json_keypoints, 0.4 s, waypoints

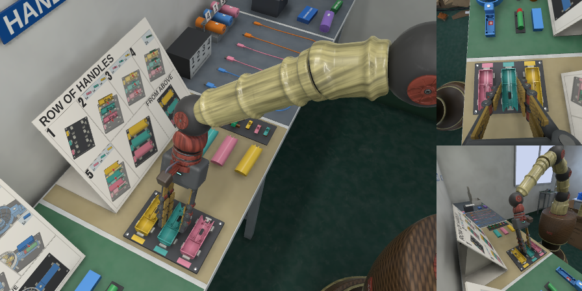R 708 8 46, 10 38 -92, 97 -25 0, 36. Camera 536 403 864, 11 -61 -79, -98 -21 2
{"arm": {"points": [696.0, -36.7, 156.1, 680.9, 15.5, 45.5, 735.0, 1.3, 45.5]}}

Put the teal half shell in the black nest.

{"arm": {"points": [695.2, -39.5, 148.0, 683.4, 15.5, 38.8, 734.0, 2.3, 39.2]}}
